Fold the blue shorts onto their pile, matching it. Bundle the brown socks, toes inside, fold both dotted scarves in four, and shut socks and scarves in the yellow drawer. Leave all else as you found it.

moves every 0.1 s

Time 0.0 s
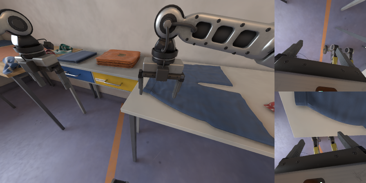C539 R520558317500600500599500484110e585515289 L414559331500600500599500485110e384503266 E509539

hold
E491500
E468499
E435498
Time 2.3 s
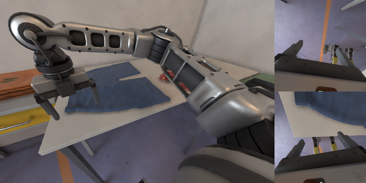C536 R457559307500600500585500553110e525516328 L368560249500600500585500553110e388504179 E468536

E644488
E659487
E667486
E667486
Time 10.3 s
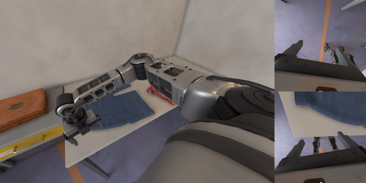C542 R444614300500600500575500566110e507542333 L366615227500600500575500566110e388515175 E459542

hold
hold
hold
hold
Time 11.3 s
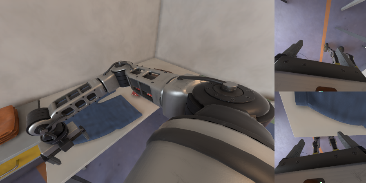C540 R433615288500600500562500578110e489548331 L369616203500600500562500579110e399516155 E448540

Re510537494
Re509536491
Re508536487
Re507535484
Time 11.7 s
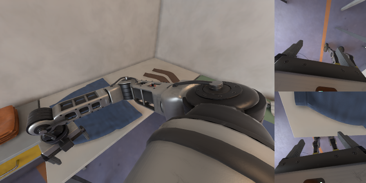C540 R433615288500600500562500578110e493564327 L369616203500600500562500579110e399516155 E448540

Re506533482
Re505532480
Re505530477
Re504528474
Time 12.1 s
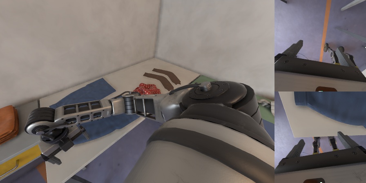C540 R433615288500600500562500578110e496577319 L369616203500600500562500579110e399516155 E448540

Re503525473
Re502518479
hold
hold
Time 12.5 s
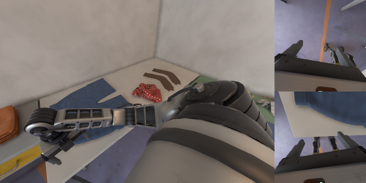C540 R433615288500600500562500578110e497585311 L369616203500600500562500579110e399516155 E448540

hold
Le501506495
Le502513490
Le503516488
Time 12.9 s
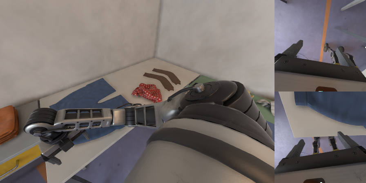C540 R433615288500600500562500578110e497585311 L369616203500600500562500579110e399519153 E448540

Le503516489
hold
hold
Le501504497
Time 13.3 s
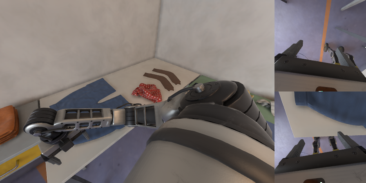C540 R433615288500600500562500578110e497585311 L369616203500600500562500579110e400523151 E448540

hold
L500501499
hold
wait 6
L500499499
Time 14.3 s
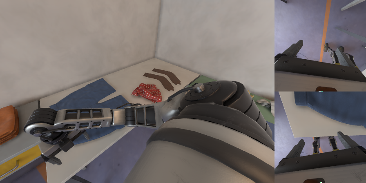C540 R433615288500600500562500578110e497585311 L369616203500600500562500579110e400524150 E448540

L500498496499499500500
L501498491499498500500
L501497486498497500500e505499492
L502496482497496500500e507496490
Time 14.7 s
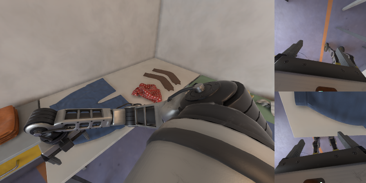C540 R433615288500600500562500578110e497585311 L369615199500600498560501580110e402524147 E448540

L503495480497495500500e509499487
L505495478497494500500e512503482
L508496477497493500500e512505483
L511497478497493499500e513505483
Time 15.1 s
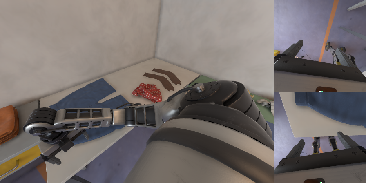C540 R433615288500600500562500578110e497585311 L371613190500600494552505585110e407524141 E448540

L514499480497493498500e515510481
L517501483498493497500e516515483
L520503488498494497500e515518484
L522505494499495497500
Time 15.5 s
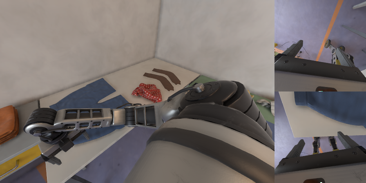C540 R433615288500600500562500578110e497585311 L378613183504600491544506590110e413531133 E448540

L524507500500495496500e513524490
Re499501500 L525507507500496496500e510527494
L525506514501499496500e508531498
L524505521502501497500e506533502
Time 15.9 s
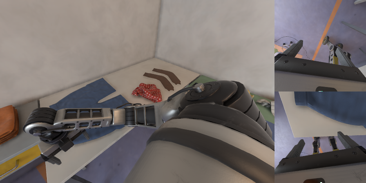C540 R433615288500600500562500578110e497585311 L389616186510599492540503592110e418543130 E448540

L523504525502502498500
L521501530502503498500
L519498533503504499500
L518496535503505500500
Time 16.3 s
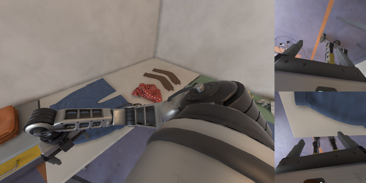C540 R433615288500600500562500578110e497585311 L398617198513599495544499590110e418557134 E448540

L516494534503506502500e493524521
L514491533502507503500e490519522
L512490531502507503500e490516523
L511489529502507503500e490514522
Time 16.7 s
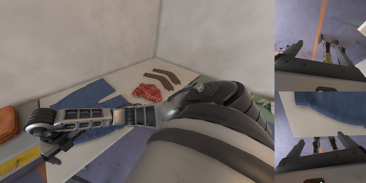C540 R433615288500600500562500578110e497585311 L405613212508600497553498585110e414567144 E448540

L509489525502506504500e491511521
L508490521502505504500e492509519
L506491517502505503500e494506516
L505492514501504503500e495505513
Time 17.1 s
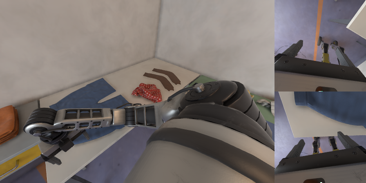C540 R433615288500600500562500578110e497585311 L408608222503600499560499580110e411570152 E448540

L503494510501503502500e496502510
L502497506501502501500
L501499502
hold
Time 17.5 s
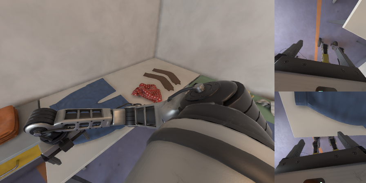C540 R433615288500600500562500578110e497585311 L409607225500600500562500578110e410571155 E448540

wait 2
R500500499499500500500 L500500500
R499501497498500501500
R498501494496501502500
R497501491494501503500e503501502
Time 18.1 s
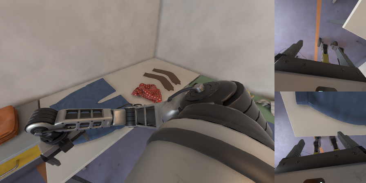C540 R432615287498600497563503578110e497586310 L409607225500600500562500578110e410571155 E448540

R495501488492501504500e503500504
R494501486491502504500e504500504
R494501483489503505500e506501503
R494499480486503506500e507502503
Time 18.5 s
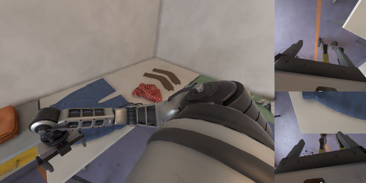C540 R430616281492598483564518575110e499586312 L409607225500600500562500578110e410571155 E448540

R493496477484504506500e508502504
R492493475482506506500e508502505
R492490473479507506500e509502505
R492486473477508506500e511502505
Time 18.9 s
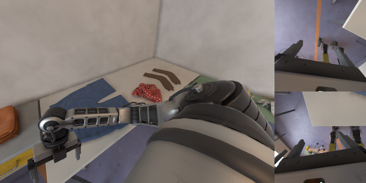C540 R427613270481589459567542561110e503586314 L409607225500600500562500578110e410571155 E448540

R492481473475509505500e511502505
R492476474473511504500e512502506
R491471476471513503500e513502506
R490466480469514502500e513502506
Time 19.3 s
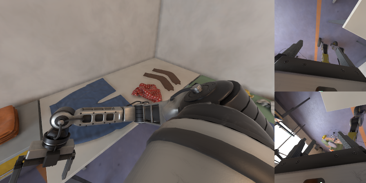C540 R423603259467566432571565528110e508587316 L409607225500600500562500578110e410571155 E448540

R489461485467515500500e514502506
R489457493465516499500e515501506
R488455501464518497500e516501506
R486455510462519495500e516501506
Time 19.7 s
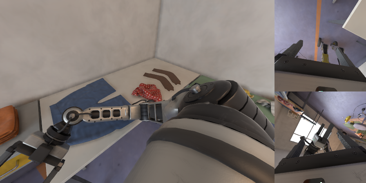C540 R418585255449527419573564476110e514588319 L409607225500600500562500578110e410571155 E448540

R485456520461520493500e517500506
R484460531460521491500e517500506
R485466540459522489500e518500506
R485475549458523487500e518500505
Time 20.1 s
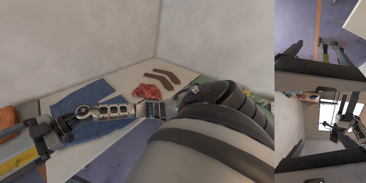C540 R412569265429494430565531431110e521587322 L409607225500600500562500578110e410571155 E448540

R486485557458523486500e518499505
R489497563458524485500
R493510566458525483500
R499522566459525481500e518496505
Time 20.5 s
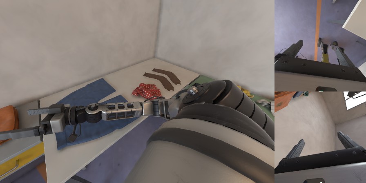C540 R407565294405481475531459414110e529586324 L409607225500600500562500578110e410571155 E448540

R506535565460525479500e518495505
R513546561461526478500e518496504
R522556554462527477500e517496504
R531560546462527476500e516495505
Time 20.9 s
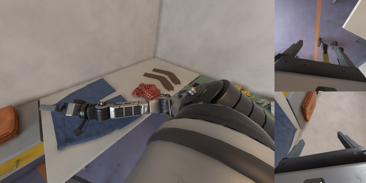C540 R413585320402511517482415451110e537584326 L409607225500600500562500578110e410571155 E448540

R538555537458528478500e515493505
R539541527454530485500e512492505
R535526517455531491500e508493505
R532518511458530494500e506494505
